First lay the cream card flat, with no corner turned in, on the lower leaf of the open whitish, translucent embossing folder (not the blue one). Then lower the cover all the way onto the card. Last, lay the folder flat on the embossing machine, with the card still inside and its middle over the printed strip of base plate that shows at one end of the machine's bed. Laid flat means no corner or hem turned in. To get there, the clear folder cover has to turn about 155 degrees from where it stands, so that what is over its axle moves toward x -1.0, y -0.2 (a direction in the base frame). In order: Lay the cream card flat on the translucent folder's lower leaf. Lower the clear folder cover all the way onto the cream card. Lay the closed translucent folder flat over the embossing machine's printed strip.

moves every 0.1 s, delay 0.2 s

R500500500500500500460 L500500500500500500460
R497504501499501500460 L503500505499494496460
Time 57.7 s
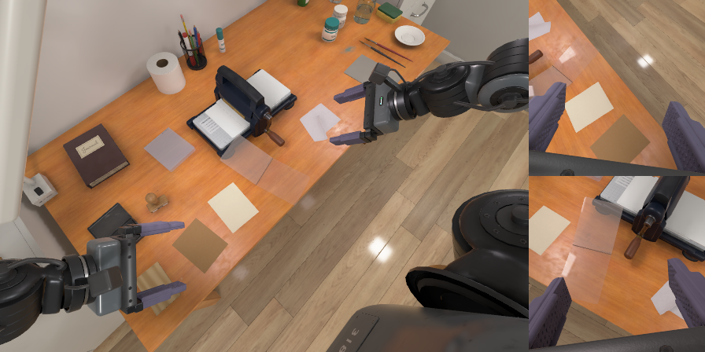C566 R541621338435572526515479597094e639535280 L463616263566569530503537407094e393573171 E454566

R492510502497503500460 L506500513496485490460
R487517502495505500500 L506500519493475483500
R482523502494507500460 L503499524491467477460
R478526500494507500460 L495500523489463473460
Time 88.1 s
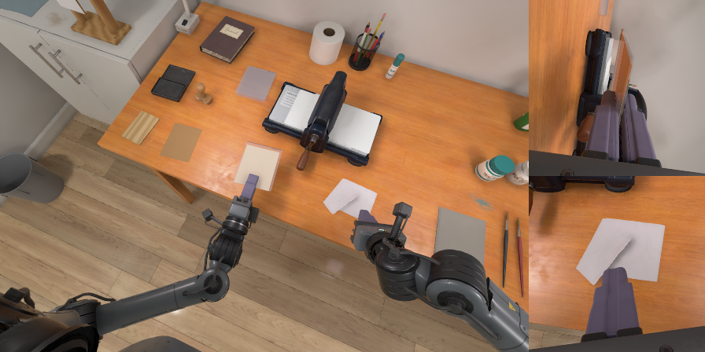C569 R562660284508577564599500487000e621604193 L493669317533506594502400506006e403647224 E522569

L509495549500505500500
L513497548500504500500
L517501546500503500500
L519502545500502500500
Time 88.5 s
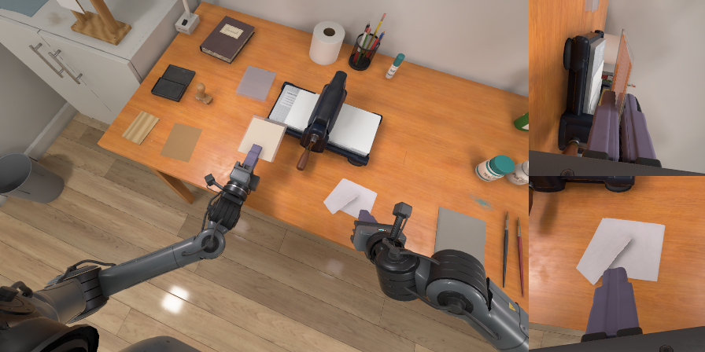C569 R562660284509577564599500486000e621604193 L496666338540506592502400505006e402646240 E522569

L520502545500502500500
L520503544500503500500
L519503543
L516502537500502500500
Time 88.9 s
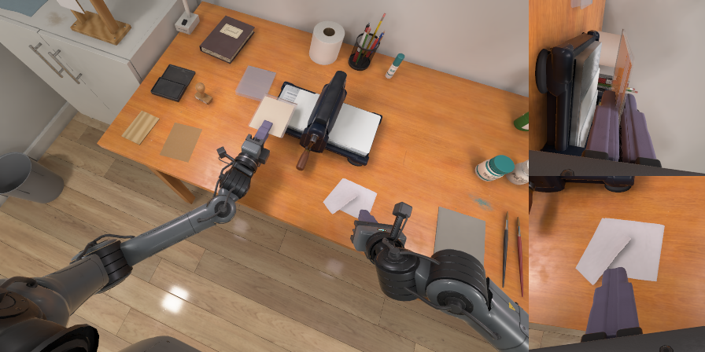C569 R563660284509577564599500486000e621604193 L505667358543505590502400505006e412647254 E522569

L514501527
L508502516
L503501506
hold
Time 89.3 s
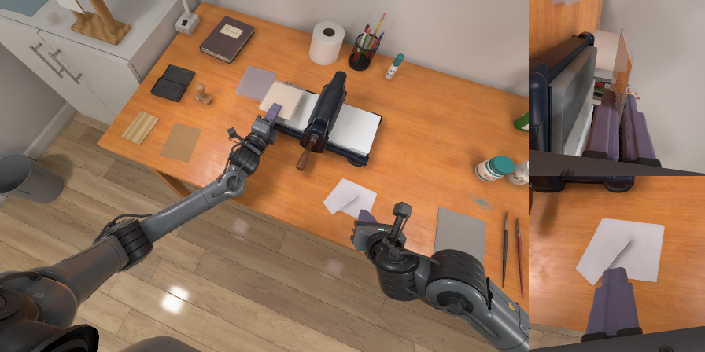C569 R563660284509577564599500486000e621604193 L512668373546505589502400504006e422645265 E522569

hold
hold
L500502500497500501500
L500504500495500502500
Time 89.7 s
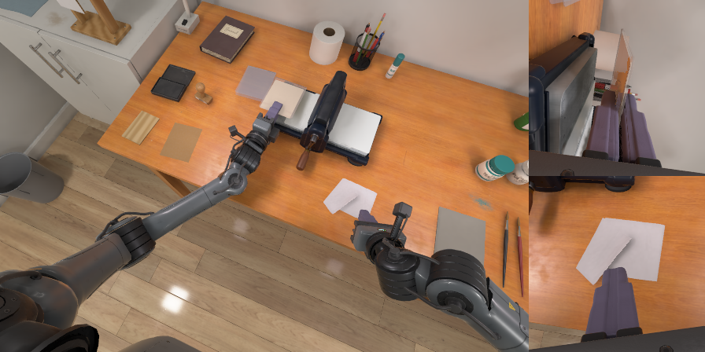C569 R562660284508577564599500487000e621604193 L512668374546505589502400505006e424644266 E522569

L500505500494500503500
L500504500494500503500
L500504500494500503500
L500504500494500502500
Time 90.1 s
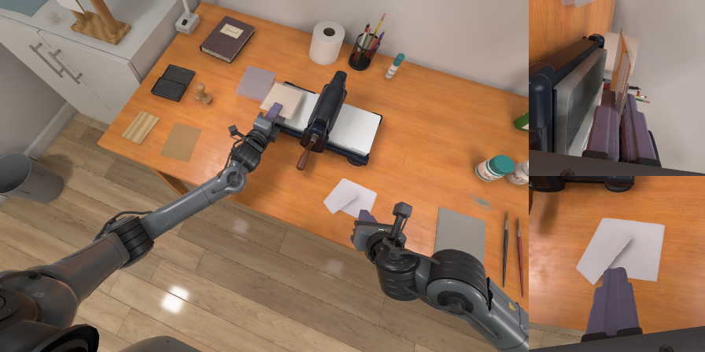C569 R563660284508577564599500487000e621604193 L512669374545513588506401512006e423644266 E522569

L500502500496500501500
hold
hold
L500500500500500500520
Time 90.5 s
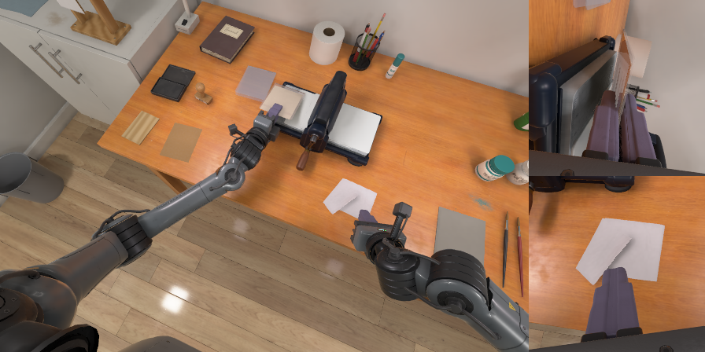C569 R563660284508577564599500487000e621604193 L512671374545521587509402519006e422644267 E522569

hold
hold
hold
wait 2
L500501500499500501500
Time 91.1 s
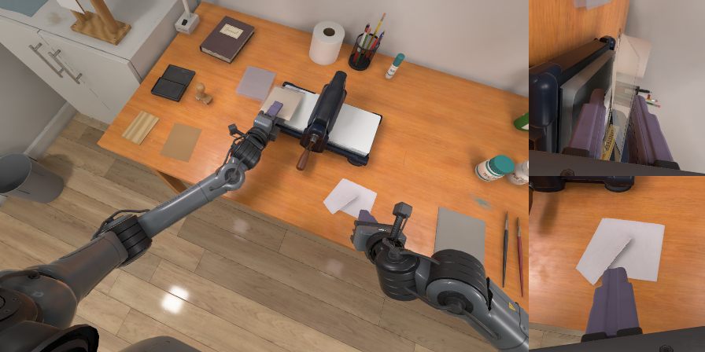C569 R563660284508577564599500487000e621604193 L512671374545521587509402519026e422644267 E522569

L501501501494500504500
L500501500489500506500
L497501495488501506500
L494502488489501506500
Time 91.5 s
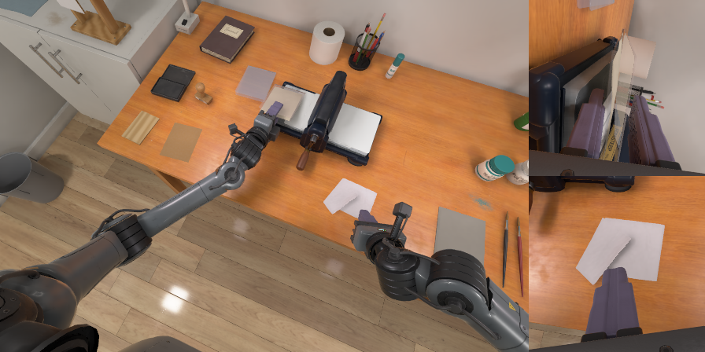C569 R563660284508577564599500487000e621604193 L512671374544525586511403523026e422643268 E522569

L493503483491500505500
L492502480493500504500
L489498474493500504500
L485491468493500504500
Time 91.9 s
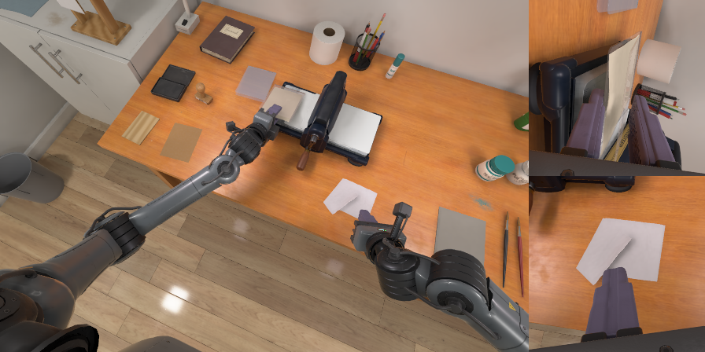C569 R562660284508577564599500487000e621604193 L510672369542542580519409538026e418643268 E522569

L483481464493500504500
L484473465493500503500
L488474472494500502500
L491481480496500502500
